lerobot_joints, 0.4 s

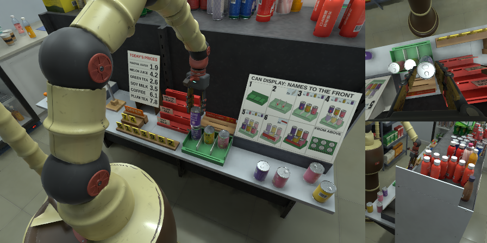R joints -17 28 28 83 -1 50 7, 583 165 1069, -16 -6 -99, -18 98 -3, 51. Torso joints 412. Base. Camera 39 -335 1702, 48 54 -69, 70 -71 -6
{"j1.pos": -16.8, "j2.pos": 28.0, "j3.pos": 28.1, "j4.pos": 82.9, "j5.pos": -0.8, "j6.pos": 50.4, "j7.pos": 7.4, "grip.pos": 38, "t1.pos": 412.3, "forward.pos": 0.0, "left.pos": 0.0, "turn_left.pos": 0.0}

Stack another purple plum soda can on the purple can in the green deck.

{"j1.pos": -16.6, "j2.pos": 27.8, "j3.pos": 28.1, "j4.pos": 83.0, "j5.pos": -0.9, "j6.pos": 50.5, "j7.pos": 7.2, "grip.pos": 34, "t1.pos": 412.4, "forward.pos": 0.0, "left.pos": 0.0, "turn_left.pos": 0.0}
